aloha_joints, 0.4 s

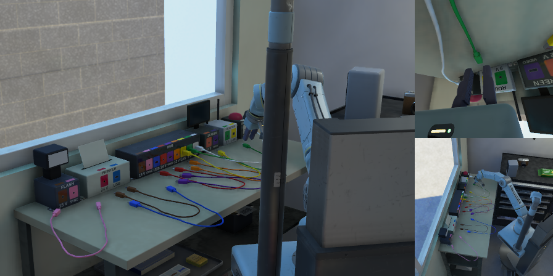R joints 8 54 15 63 -13 46 -39, 795 22 46, 41 19 -89, -42 91 0, 19. Torso joints 403. Base. Camera -1134 526 651, 94 -17 -29, -18 -98 1
[0.144, 0.943, 0.263, 1.101, -0.222, 0.801, -0.673, 0.27, 0.403, 0.000, 0.000, 0.000]

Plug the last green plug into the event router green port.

[0.124, 1.000, 0.247, 1.069, -0.223, 0.769, -0.648, 0.27, 0.403, 0.000, 0.000, 0.000]
